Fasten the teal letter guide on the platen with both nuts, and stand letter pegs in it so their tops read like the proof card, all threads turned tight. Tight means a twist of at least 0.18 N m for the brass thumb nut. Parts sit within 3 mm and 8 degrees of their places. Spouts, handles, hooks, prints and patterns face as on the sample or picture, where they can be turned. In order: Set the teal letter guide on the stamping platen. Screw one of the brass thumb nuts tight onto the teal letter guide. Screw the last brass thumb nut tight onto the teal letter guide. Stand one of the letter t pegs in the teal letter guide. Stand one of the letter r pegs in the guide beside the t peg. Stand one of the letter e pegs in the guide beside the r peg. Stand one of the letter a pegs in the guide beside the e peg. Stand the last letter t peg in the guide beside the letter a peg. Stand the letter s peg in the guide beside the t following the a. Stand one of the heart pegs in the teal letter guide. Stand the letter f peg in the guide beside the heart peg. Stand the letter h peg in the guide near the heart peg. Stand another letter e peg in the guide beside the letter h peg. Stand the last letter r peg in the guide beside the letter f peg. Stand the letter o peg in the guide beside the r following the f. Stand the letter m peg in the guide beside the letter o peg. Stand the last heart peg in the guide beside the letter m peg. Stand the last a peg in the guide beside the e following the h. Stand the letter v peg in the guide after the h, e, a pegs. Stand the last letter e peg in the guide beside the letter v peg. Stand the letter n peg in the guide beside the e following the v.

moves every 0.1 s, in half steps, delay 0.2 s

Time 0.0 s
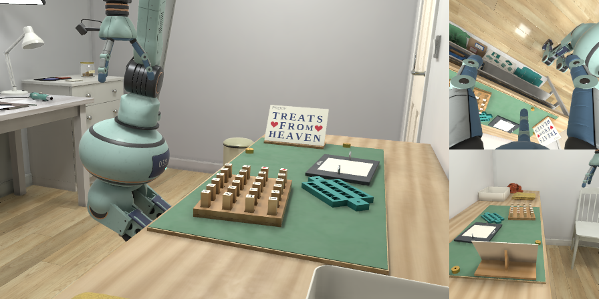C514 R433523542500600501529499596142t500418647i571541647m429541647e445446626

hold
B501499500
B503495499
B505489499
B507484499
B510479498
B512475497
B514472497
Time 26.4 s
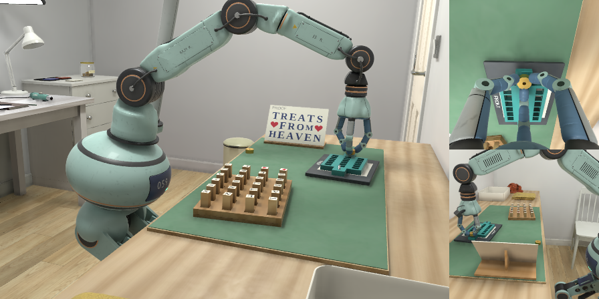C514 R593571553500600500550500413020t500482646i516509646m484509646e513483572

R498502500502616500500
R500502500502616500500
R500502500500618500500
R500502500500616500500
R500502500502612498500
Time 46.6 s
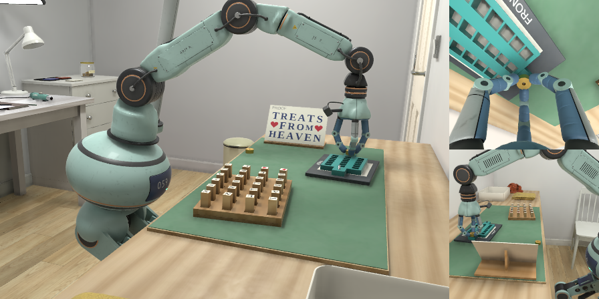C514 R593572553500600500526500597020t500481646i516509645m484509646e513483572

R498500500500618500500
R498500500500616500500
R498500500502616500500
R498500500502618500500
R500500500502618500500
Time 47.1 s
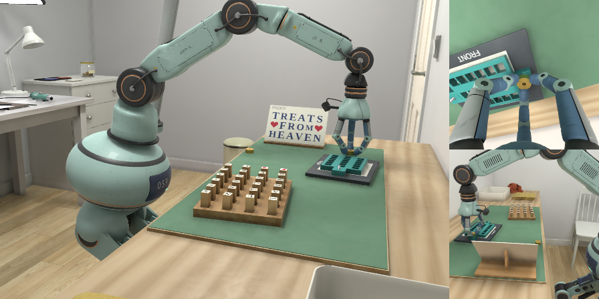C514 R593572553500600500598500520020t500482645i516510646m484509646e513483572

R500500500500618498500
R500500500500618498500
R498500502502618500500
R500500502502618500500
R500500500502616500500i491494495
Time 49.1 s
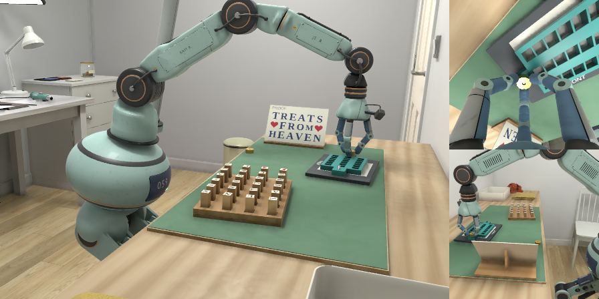C514 R593572553500600500400500497021t500481646i516509646m484509646e513483572

R500500500500402500500t500497500i503501500m498502500
R500500500498386500500
R500500500498384500500
R500500500500382500500m498501500
R500500500500382500500t500499500i501501500
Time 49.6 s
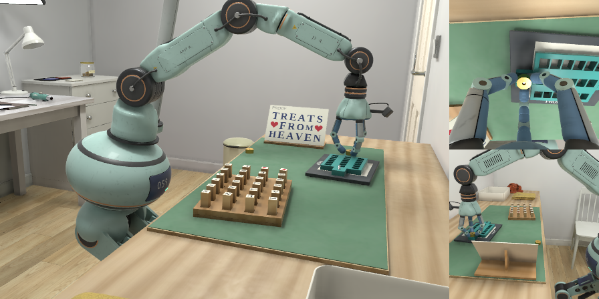C514 R593572553500600500430500429026t500478646i518511646m482510646e513483572

R500500500498384500500
R500500500498384500500
R500500500498384502500m499501500
R500500500498384502500i501500500
R500500500500384500500
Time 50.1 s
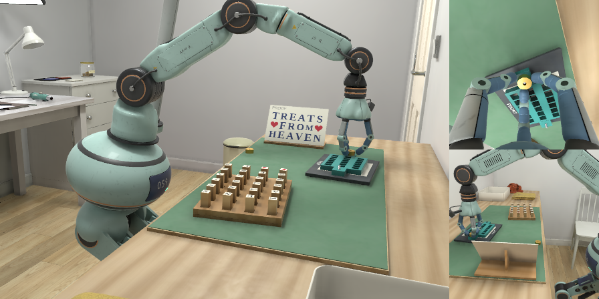C514 R593572553500600500533500406029t500477646i519512646m480511646e513482572

R500500500500382500500
R500500500500382500500
R500500500498384500500
R500500500498384500500
R500500500498382502500i500500501
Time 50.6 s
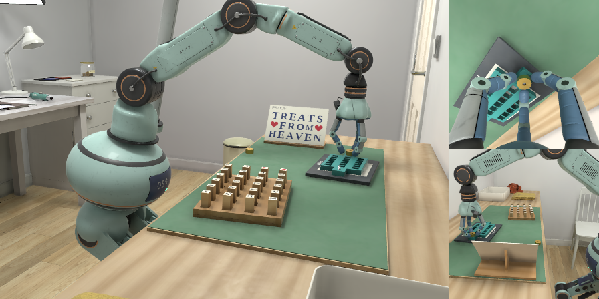C514 R593572553500600500599500488030t500477646i520512646m480512646e513483571

R500500500498384502500
R500500500500382500500
R500500500500384500500
R500500500498384500500
R500500500498384500500
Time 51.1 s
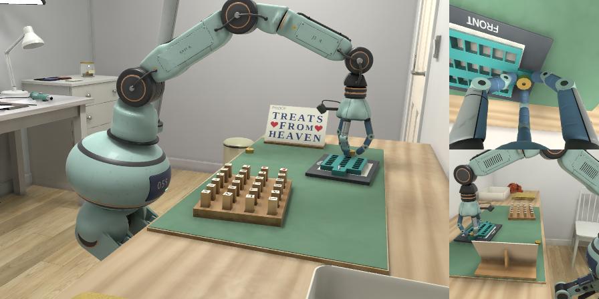C514 R593572553500600500554500584030t500477646i520512647m480512646e513483571

R500500500498384500500
R500500500498382500500
R500500500498384502500
R500500500500392502500
R500502500500404500500
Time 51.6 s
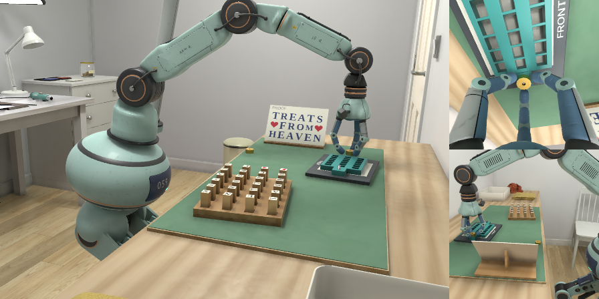C514 R593572553500600500458500591030t500477646i520512647m480512646e513482572

R500500500500442500500
R500498500500482500500
R500500500
hold
R500500500500500500500t500504500i495497499m503498500
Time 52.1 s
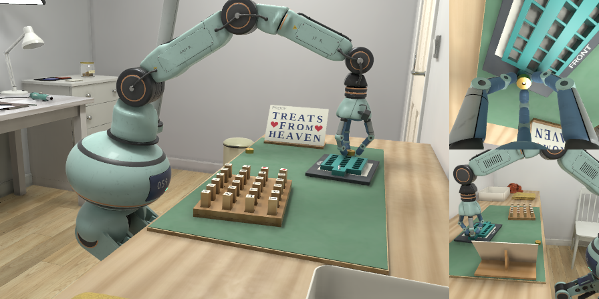C514 R593572553500600500411500545030t500477646i520512647m480512646e513483571

hold
Rt500504500i495497500m503498500
Rt500499500i499500500m504498500
Rt500499500i501501500m504498500
Rt500503499i497498498m502499499
Rt500508497i491495496m507496496
Ri490494496
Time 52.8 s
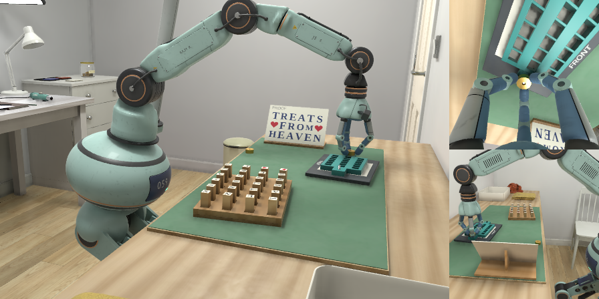C514 R593572553500600500411500545024t500479647i517510647m484510647e513483571

R500500500500504500500t500508497i489494496m508495496
R500500500500522500500i489494495m509494495
R500500500500546500500
R500500500500574500500
R500500500500598500500t500508497m509495496
R500500500500606500500i489494494m510495495
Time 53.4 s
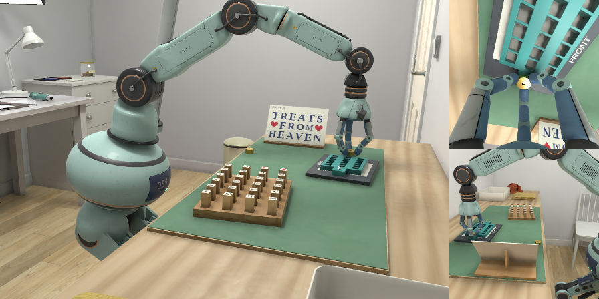C514 R593572553500600500420500560020t500481646i516509646m484509646e513483571

R500500500502608498500t500510496i487493494m511494495
R500500500502608498500t500511495i486492492m513492493
R500500500502608500500i485492492
R500500500500606500500
R500500500500608500500
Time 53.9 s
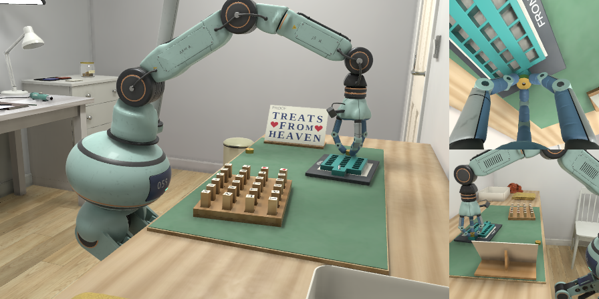C514 R593572553500600500505500600020t500482646i515509646m484509646e513483572

R500500500502608500500
R500500500502608500500
R500500500502606500500
R500500500502608500500
R498500500500608500500
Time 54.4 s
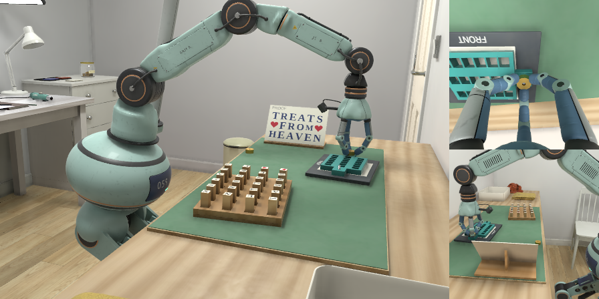C514 R593573553500600500588500548020t500482646i515509646m484509646e513483572

R498500500500608500500
R500500500500606500500
R500500500502606500500
R498500500502608498500t500509496i487494493m511493494
R498500500500606498500t500507497i488496495m508493496
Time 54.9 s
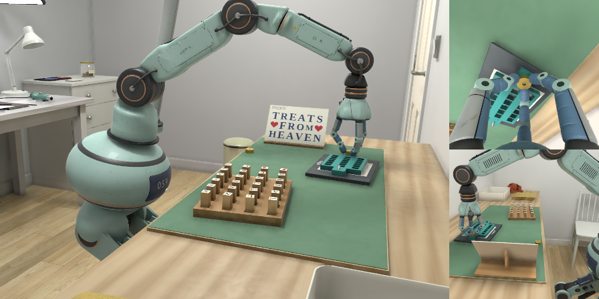C514 R593573553500600500587500451020t500482646i516509646m485510646e513483572

R498500500500584500500m507491496
R500500500500560500500t500508497i485498494m507488495
R500502500500534500500t500509496i482499493m508487494
Rt500510496i480499492m509486493
Ri480500492m509485493
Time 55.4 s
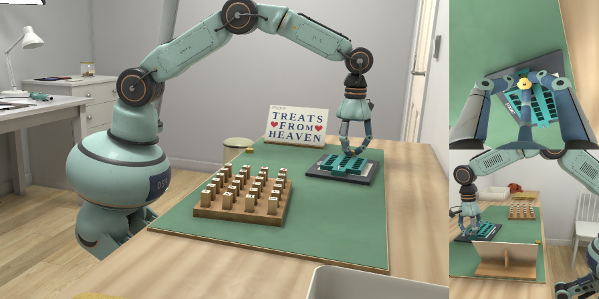C514 R593573553500600500521500402020t500482646i517505646m487513646e513483572

hold
R498500500500510500500t500511495i479500491m510484492
R498500500500550500500i478500490m511483491
R500500500502592500500
R500500500502612500500
